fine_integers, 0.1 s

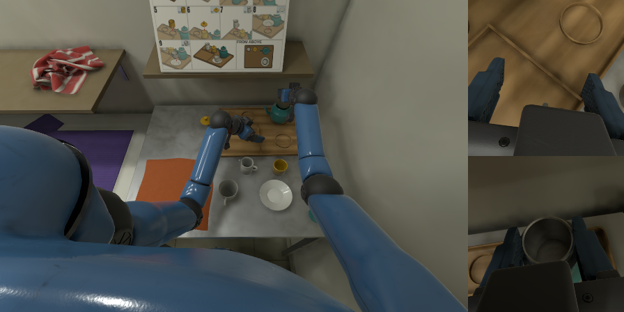R 831 28 174, 79 29 -54, 35 -94 0, 55. L 630 112 97, 55 -45 -71, -63 -78 0, 86. Base. Head 19 57. Camera 96 23 738, 51 18 -84, 32 -95 0
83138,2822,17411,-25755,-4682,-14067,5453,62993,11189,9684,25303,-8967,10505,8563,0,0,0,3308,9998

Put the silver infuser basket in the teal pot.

83216,2843,16765,-25756,-4678,-14069,4048,62981,11188,9690,25313,-8942,10534,8563,6,-6,-3,3287,10002
